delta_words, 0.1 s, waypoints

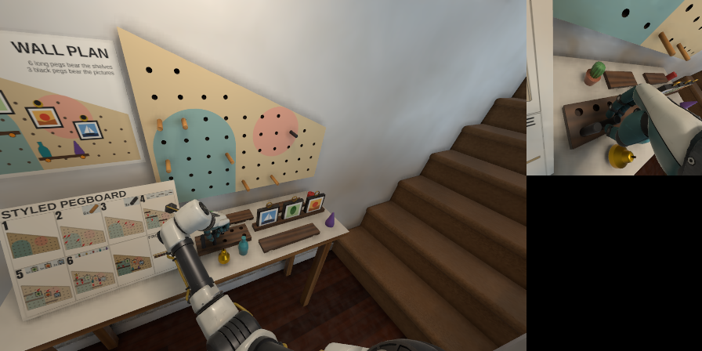R -139 581 496, -1 100 0, 35 0 94, 9, tips 15 33 124, 24 57 125, 6 57 125, -10 40 65, -21 39 59. Base. Head -40 26. Camera 647, 4 52 85, 100 -8 0

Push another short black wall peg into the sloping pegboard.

R up 6 tipaway 0 close 9t502516494i498492497m499492496r500500498l501500497 B500500500 E502500
